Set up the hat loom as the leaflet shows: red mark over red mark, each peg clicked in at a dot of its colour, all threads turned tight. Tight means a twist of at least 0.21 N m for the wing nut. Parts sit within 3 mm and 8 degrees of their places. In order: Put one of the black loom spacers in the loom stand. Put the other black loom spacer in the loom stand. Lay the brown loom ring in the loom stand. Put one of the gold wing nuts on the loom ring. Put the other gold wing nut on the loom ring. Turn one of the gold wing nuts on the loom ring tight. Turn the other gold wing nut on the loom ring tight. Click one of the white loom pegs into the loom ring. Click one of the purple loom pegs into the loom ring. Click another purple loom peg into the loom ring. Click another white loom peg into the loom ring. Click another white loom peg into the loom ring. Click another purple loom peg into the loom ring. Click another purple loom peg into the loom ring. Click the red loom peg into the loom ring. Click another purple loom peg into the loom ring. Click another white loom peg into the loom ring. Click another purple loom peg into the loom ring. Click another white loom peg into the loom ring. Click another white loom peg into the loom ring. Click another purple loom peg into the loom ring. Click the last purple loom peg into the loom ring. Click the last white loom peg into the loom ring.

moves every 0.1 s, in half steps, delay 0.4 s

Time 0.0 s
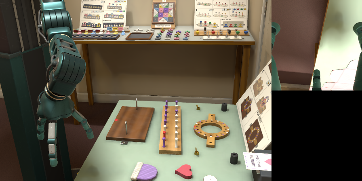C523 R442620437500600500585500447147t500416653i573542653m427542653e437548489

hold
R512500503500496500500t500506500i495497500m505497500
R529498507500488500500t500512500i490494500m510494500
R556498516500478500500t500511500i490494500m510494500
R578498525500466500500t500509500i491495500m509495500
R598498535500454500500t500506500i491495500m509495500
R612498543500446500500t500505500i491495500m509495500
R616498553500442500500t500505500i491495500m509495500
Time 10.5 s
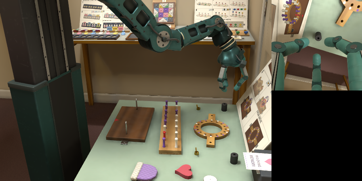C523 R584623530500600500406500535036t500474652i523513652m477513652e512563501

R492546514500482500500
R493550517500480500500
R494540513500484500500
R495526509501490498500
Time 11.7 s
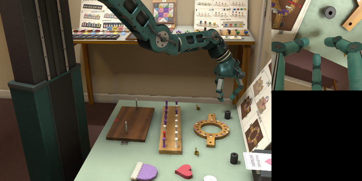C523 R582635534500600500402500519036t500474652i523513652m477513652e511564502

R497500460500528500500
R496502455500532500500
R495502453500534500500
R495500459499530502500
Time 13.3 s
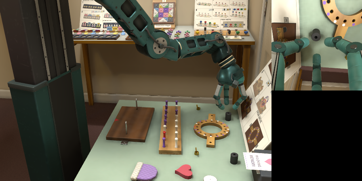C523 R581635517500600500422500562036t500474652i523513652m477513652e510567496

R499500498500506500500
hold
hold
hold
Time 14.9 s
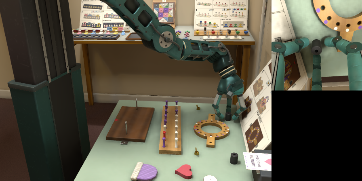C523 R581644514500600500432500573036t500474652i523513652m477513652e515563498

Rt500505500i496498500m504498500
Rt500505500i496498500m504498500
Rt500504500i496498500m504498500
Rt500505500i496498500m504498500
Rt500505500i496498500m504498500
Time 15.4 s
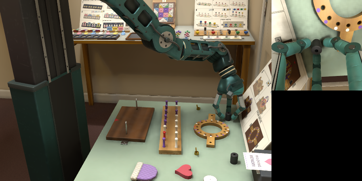C523 R581644514500600500432500573027t500479652i519511652m481511652e515563498

Rt500502500i496498500m502499500
Rt500502499i497498499m503498499
Rt500507496i491495495m510494495
Rt500512494i486492491m516491491
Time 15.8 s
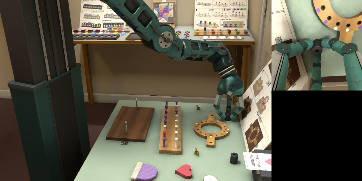C523 R581644514500600500432500573018t500484653i516509653m484509653e515563498

Rt500513494i484491491m517490490
R500496500t500512494
R500486500
R484476504500496500500
R455468510499488502500
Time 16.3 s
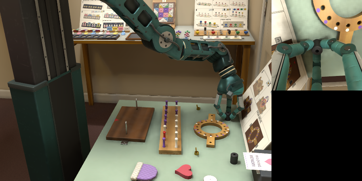C523 R581644514500600500432500573016t500485652i514508652m485509652e515563498

R426464518499482502500
R402462528500476500500
R387464531500472500500
R381468530500472500500
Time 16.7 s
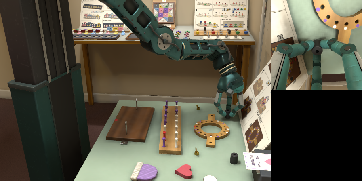C523 R577640515500600500429500570015t500485652i514508652m485509652e508568496

R381472530499472502500
R383472530499472502500
R382470532499472502500
R382470532501472502500
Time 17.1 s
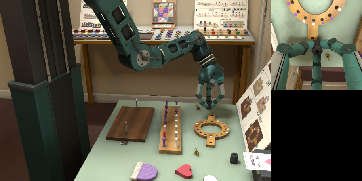C523 R557633521501600500418501557015t500485652i514508652m485509652e488578489

R380470532501472502500
R380470532499472502500
R387474531499472504500
R398478528499474504500
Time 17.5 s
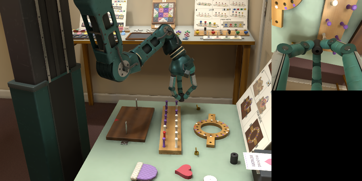C523 R528625529501600500407501537015t500485652i514508652m485509652e474582483

R412486524499478502500
R430498519499484502500
R452508513501490502500
R477516506501494502500
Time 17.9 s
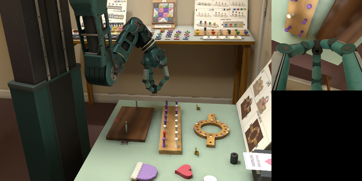C523 R507620534501600500402501520015t500485652i514508652m485509652e468583479

R495518503
R500510500
hold
hold
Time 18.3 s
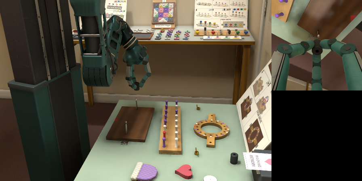C523 R493620538501600500400501509015t500485652i514508652m485509652e467583477

R503508497
R506516493
R504520495
R501520498
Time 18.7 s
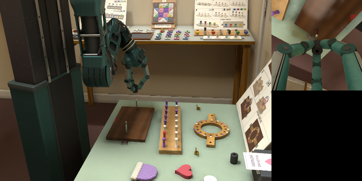C523 R493622538500600500400500508015t500485652i514508652m485509652e467583477

R500518500
R500516500
R500518500
R500522500
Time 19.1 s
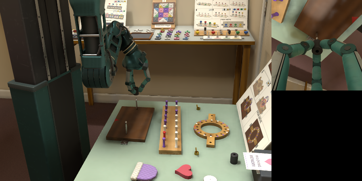C523 R494625537500600500400500508015t500485652i514508652m485509652e466583475

R500530500
R500538500
R501542498
R501540498
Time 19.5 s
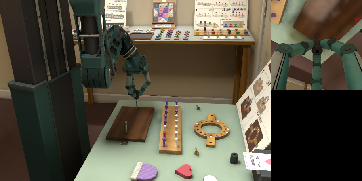C523 R494629537500600500400500508015t500485652i514508652m485509652e466583474

R500532500
R500520500t500511495i484492491
R500510500i484492491
Ri484492491
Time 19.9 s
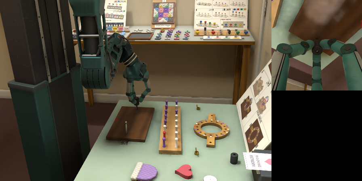C523 R494637537500600500400500508015t500485652i514508652m485509652e466583473

Ri484492491
Ri484493491
Rt500508496i488494494m513493493
R500500500t500503499i496498498m504497498
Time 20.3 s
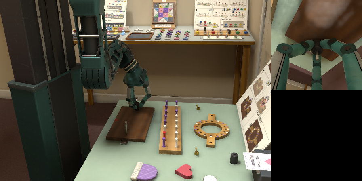C523 R494641537500600500400500508015t500485652i514508652m485509652e466583473

Rt500499500i501500500m499500500
R500498500t500499500
R500496500t500498500i501501500m499501500
R500482500t500498500i502501500m498501500
R502464499500502500500t500494500i505503500m495503500
R509446490500516500500t500492500i506504500m494504500
R519434476500532500500m496503500
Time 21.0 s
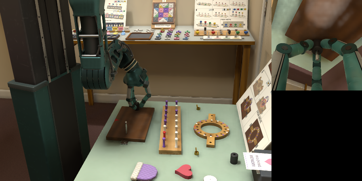C523 R494641537500600500400500508019t500483652i516509652m483510653e466583473

R542442450500544500500
R563460427498552499500
R574482411498556501500t500499500
R577496408498556499500
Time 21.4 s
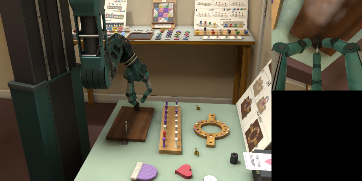C523 R496630535500600501402500520033t500475652i521512652m478513653e466583474

R577508408498554499500
R577514408498554499500
R577516408498556499500
R577514408499556498500
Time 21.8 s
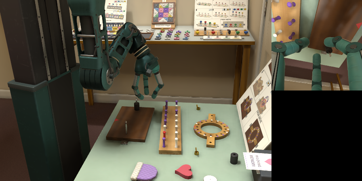C523 R509624520499600501415499553035t500474652i523513652m477513653e466583471

R577514408497554497500
R579514408496554499500
R579514408498556499500
R577514408498556499500
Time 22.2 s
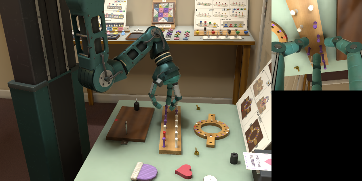C523 R525627500499600501444499583035t500474652i523513652m477513653e468583472

R577516408498556499500
R579516408497554497500
R576514412497552497500
R570512418498548499500
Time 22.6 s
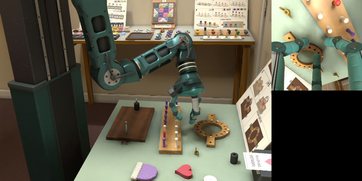C523 R544630477499600501487499599035t500474652i523513652m477513653e480582475

R558508431498540499500
R545506446498532499500
R530504463498522499500
R519502476498514499500
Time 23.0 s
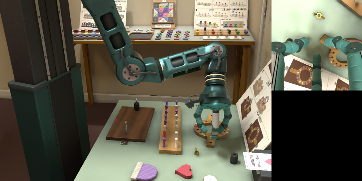C523 R558633460500600501521499598035t500474652i523513652m477513653e499577472

hold
R503500497501502498500
hold
hold
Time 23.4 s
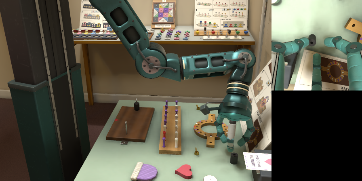C523 R567635449499600500543500590035t500474652i523513652m477513653e509572469

R501514498
R501528496
R499538496
R501538498
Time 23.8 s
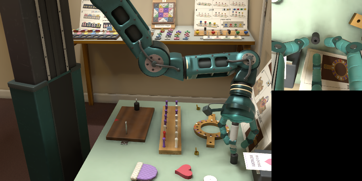C523 R568635449500600500544500590035t500474652i523513652m477513653e510571468

R501530498
R501516498
R500508500
hold
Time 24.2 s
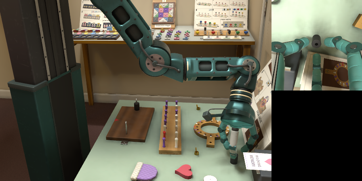C523 R568641448500600500543500590035t500474652i523513652m477513653e511571468

hold
hold
Rt500505500i496498500m505497500
hold
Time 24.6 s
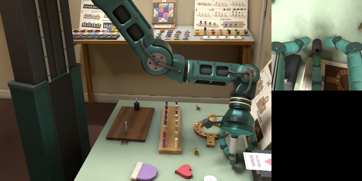C523 R568644448500600500544500590035t500474652i523513652m477513653e512570468

Rt500505500i496498500
Rt500505500i496498500m505497500
Rt500505500i496498500m505497500
Rt500505500i496498500m505497500
Rt500505500i496498500m505497500
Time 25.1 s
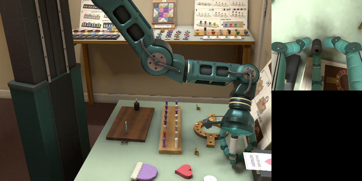C523 R568644448500600500543500590027t500478652i520511652m481511653e511570468

Rt500502499i497498499m504498498
Rt500507496i491495495m510494494
Rt500511494i485491491m515491490
R500494500t500513493i484491490m516491490
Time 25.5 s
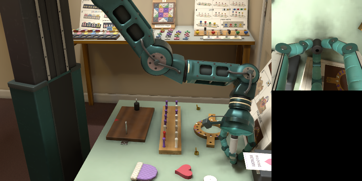C523 R568644448500600500543500590019t500483653i516509653m485509653e511570468

R500486500
R491478510500492500500t500512494
R475472530500478500500
R456470552500464500500
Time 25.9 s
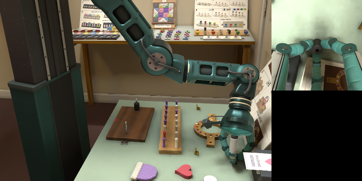C523 R568644448500600500543500590016t500484652i515509652m487507652e511570468

R440474568500454500500
R434478576500448500500
R431482578500448500500
R431482578499448502500
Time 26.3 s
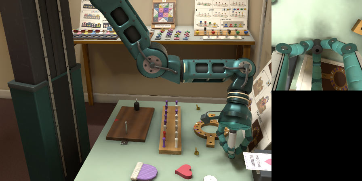C523 R564639452500600500533500594015t500484652i515509652m487507652e502576471

R431484578499448502500
R433484578502448501500
R433484578502448501500
R431484578502448501500
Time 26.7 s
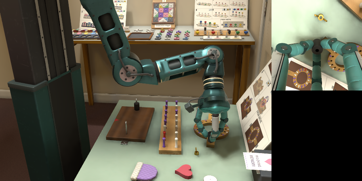C523 R550634469501600499496501600015t500484652i515509652m487507652e482582475

R431484578501448502500
R433482578501448502500
R433484578502448501500
R439486572502452501500
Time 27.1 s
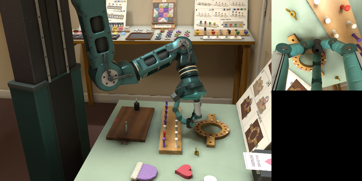C523 R535630486501600499458501591015t500484652i515509652m487507652e468583472

R449488560501460502500
R461490549501468502500
R471494535501478502500
R482496520502488501500
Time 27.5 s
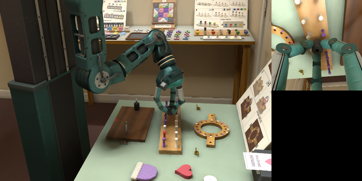C523 R521627502501600499427501568015t500484652i515509652m487507652e463583468

R493498508502494501500i485490491m514492492
Ri485490491
Ri485490491
Ri485490491
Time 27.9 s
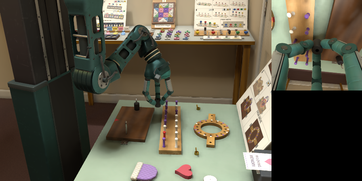C523 R513625512501600499414501551015t500484652i515509652m487507652e463583467

Ri485490491 B497500497
Ri485490491 B489500488
Ri485490491 B478501474
Ri485490491 B466501460
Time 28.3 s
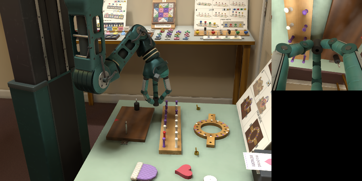C523 R513625512500600500414500550015t500484652i515509652m487507652e463583467

Ri485490491 B456502450
Ri485489491 B447503440
Ri485489491 B441504433
R500500500500502500500i485489491 B437504429
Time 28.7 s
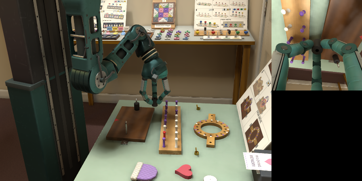C523 R509625511500600500416500555015t500484652i515509652m487507652e455583470

Ri485489491 B435504427
Ri485489491 B436504427
Ri485489491 B438504429
Ri485489491 B443504435
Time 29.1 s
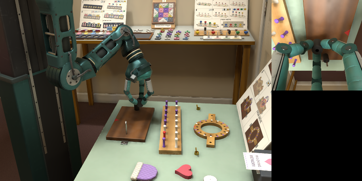C523 R493625512500600500428500570015t500484652i515509652m487507652e432583483

Ri485489491 B451503444
Ri485489491 B460502456
Ri485489491 B470501468
R505502497i485489491 B481501480
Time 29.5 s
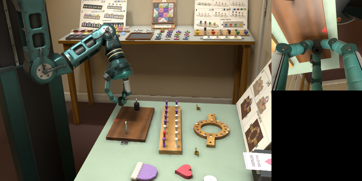C523 R474624518500600500448500585015t500484652i515509652m487507652e410583501

Ri485489491 B494501491
R503500497i485489491 B504501491
R503500497502498501500i485489491 B513500480
R501500496i485489491 B520500464
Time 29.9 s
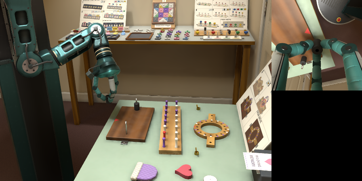C523 R467625522500600500457500590015t500484652i515509652m487507652e401583512

R500500494500500500500i485489491 B527499451
Ri485489491 B533499439
Ri486489491 B537498432
Ri486489491 B540498426
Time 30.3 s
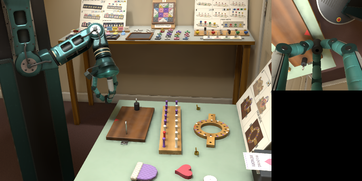C523 R468625517500600500460500592015t500484652i515509652m487507652e402583508

Ri486488491 B543497423
Ri486488491 B544497422
Ri486488491 B542497424
Ri486488491 B539497429
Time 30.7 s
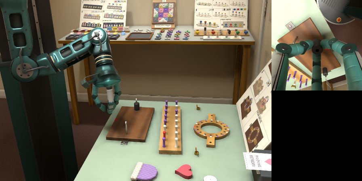C523 R470625486500600500480500598015t500484652i515509652m487507652e403583493

Ri486488491 B535497437
Ri486488491 B530498448
Ri486488491 B524499460
Ri486488491 B516499472
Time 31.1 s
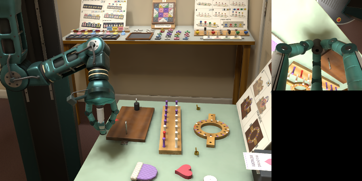C523 R465625454500600500502500600015t500484652i515509652m487507652e402583475

R501500504i486488491 B508499485
Ri486488491 B503499499
Ri486488491 B503499509
R501500502t501512494i486488491 B505499516
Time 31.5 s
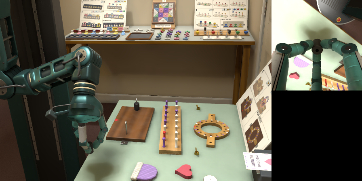C523 R459625435500600500515500599015t500484652i515509652m487507652e399583465

Rt501512494i486488491 B508499523
R501500496t501512494i486488491 B510500530
Rt501512494i486488491 B513500537
Rt501512494i486488491 B516500543
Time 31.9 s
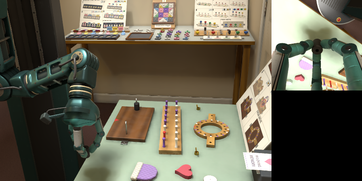C523 R459625435500600500514500599015t500484652i515509652m487507652e399583463

Rt501512494i486488491m513492493 B518500549
Rt501512494i486488491 B520500556
Ri486488491 B522501562
Rt501512494i486488491 B524501567
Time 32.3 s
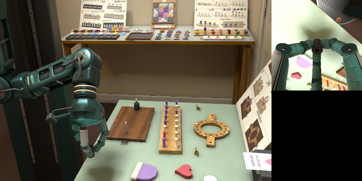C523 R464625436500600500503500600015t500484652i515509652m487507652e401583457

Ri486488491 B525501571
R502500501i486488491 B527502575
Ri486488491 B528502580
Rt501509496i490490494m508495496 B530502582
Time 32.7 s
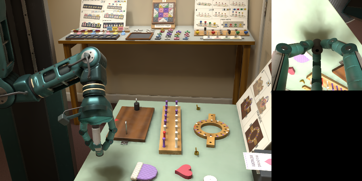C523 R470625437500600500488500599015t500484652i515509652m487507652e405583447

Ri490490494 B530502584
Ri490490494 B531503586
Ri490490494 B531503587
Ri490490494 B532503586
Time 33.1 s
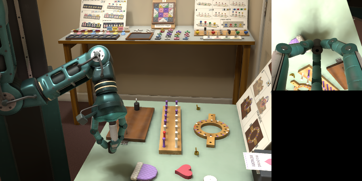C523 R479625441500600500467500594015t500484652i515509652m487507652e414583436

Ri490490494 B531503586
Ri490490494 B531503585
Ri490490494 B530503582
Ri490490494 B530503579
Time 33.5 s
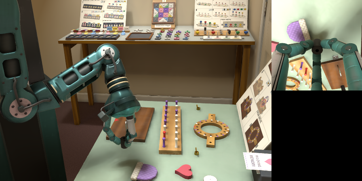C523 R488625447500600500444500583016t500484652i515509652m487508652e426583426

Ri490490494 B529503576
Ri490490494 B528502572
Ri490490494 B526502568
Ri490490494 B524502564
